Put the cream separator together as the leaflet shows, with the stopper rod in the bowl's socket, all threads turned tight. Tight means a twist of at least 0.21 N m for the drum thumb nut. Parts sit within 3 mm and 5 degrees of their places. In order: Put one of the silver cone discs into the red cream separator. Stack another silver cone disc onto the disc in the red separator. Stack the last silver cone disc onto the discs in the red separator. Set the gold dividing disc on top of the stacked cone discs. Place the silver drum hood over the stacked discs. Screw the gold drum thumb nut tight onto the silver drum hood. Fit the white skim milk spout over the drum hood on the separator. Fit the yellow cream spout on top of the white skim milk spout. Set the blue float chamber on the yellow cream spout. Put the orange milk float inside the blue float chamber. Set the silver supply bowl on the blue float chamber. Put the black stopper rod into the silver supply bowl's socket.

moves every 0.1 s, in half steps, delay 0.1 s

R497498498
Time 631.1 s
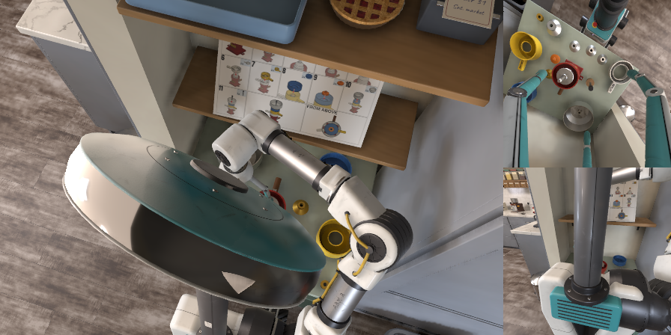C569 R491786344500600500405500530175t500404700i583548700m417548700e563706291

B500503501
B499512502
B498524503
B497536505
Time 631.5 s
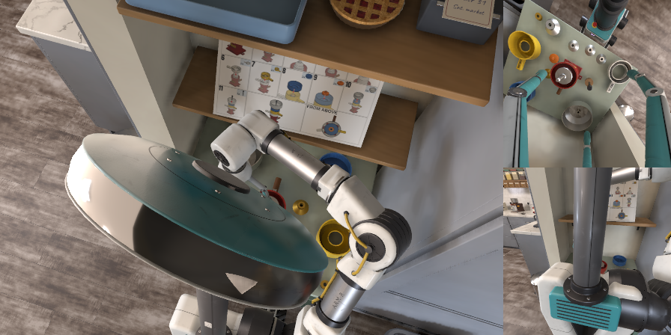C569 R490786344499600500405499530175t500404700i583548700m417548700e561706292

B495547507
B494555508
B494559509
B494562509
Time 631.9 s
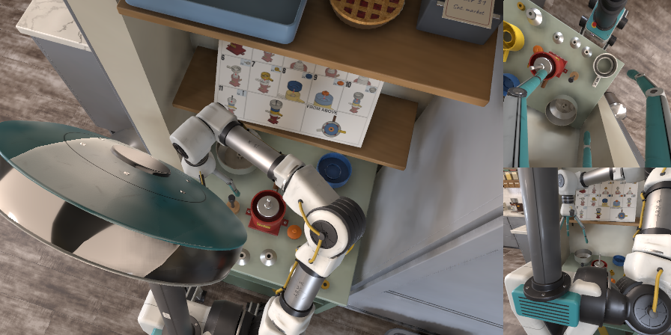C569 R468786349500600500404500528175t500404700i583548700m417548700e538706298

B494563509
B494561509
B494558509
B495553509
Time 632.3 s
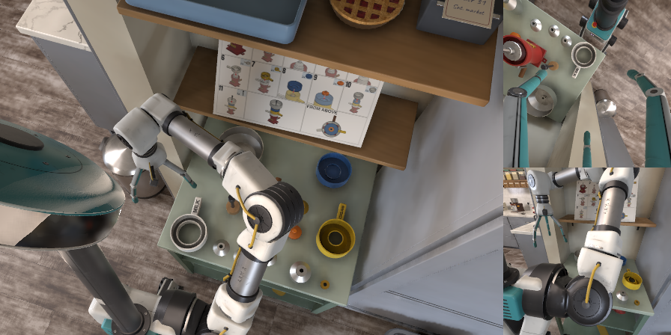C569 R433787355500600500403500525175t500404700i583548700m417548700e511706305

B496545507
B497535505
B498524504
B499512502
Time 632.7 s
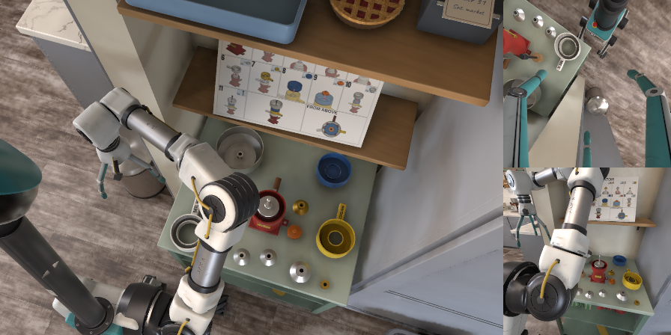C569 R412787358500600500403500523175t500404700i583548700m417548700e491706309

R509498497
hold
hold
hold
